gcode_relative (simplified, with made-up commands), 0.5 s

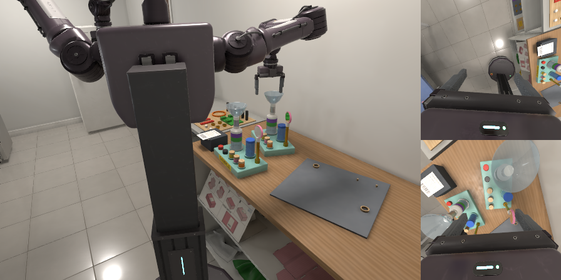R 446 -473 315, 0 0 -100, 0 -100 0, 110. L 484 251 506, 0 0 -100, 0 -100 0, 110. Base. Camera -730 -56 662, 89 -9 -44, -12 -99 -5

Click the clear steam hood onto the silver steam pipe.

M2
